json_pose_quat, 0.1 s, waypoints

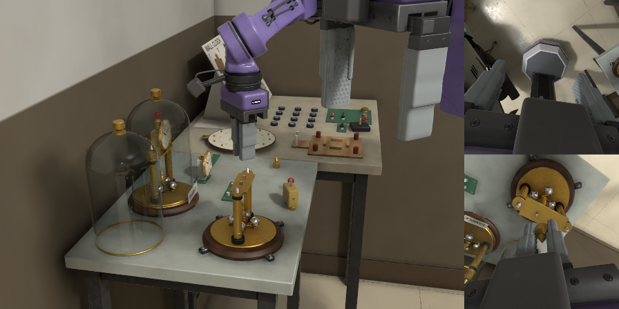R 416 -348 187, 0 1 -100, -1 100 1, 17. L 531 125 414, 0 0 -100, 0 -100 0, 94. Base. Camera 836 473 551, -40 -84 -37, -90 44 -2
{"right": {"position": [0.416, -0.348, 0.187], "rotation": [0.000, 0.005, -1.000, -0.003], "gripper": 0.017}, "left": {"position": [0.531, 0.125, 0.414], "rotation": [0.000, -1.000, 0.000, 0.000], "gripper": 0.094}, "base": [0.000, 0.000, 0.000]}

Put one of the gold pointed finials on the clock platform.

{"right": {"position": [0.438, -0.322, 0.191], "rotation": [0.002, 0.191, -0.982, -0.002], "gripper": 0.000}, "left": {"position": [0.531, 0.126, 0.415]}}
